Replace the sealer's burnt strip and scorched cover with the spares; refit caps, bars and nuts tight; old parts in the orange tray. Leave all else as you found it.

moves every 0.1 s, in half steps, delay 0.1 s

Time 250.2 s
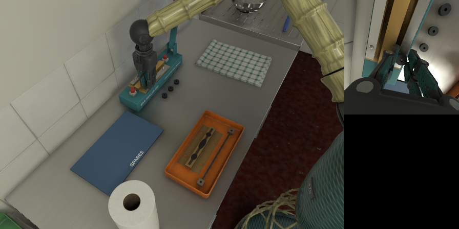C553 R474686443500600500583500444022e585588465

R499498498500610500500e491462468
R499498498502612499500e489460465
R499498498502614499500
R499498498502614499504e485456455
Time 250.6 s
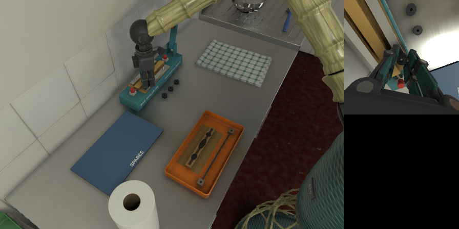C553 R474687443500600499515499401021e583580458

R501498497502614499500
R501498497502616499500e479454445
R499498498502618499500
R499498498502620499500e472458433
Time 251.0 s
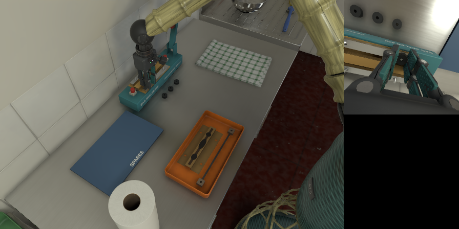C553 R474687443499600499435499424021e579571448

R499498498503620498500
R499498498502618496500e468462426
R499498498501618497500
R501498497502618499500e465470421
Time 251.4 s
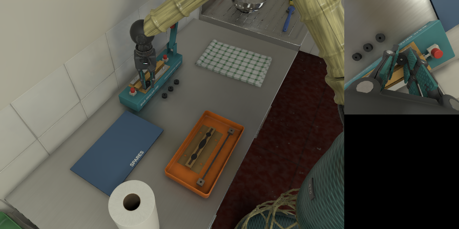C553 R474687443499600499401500515021e572561430

R501498497503618498500
R501498497502620496500e461480414
R499498498501616497500
R499498498502580499500
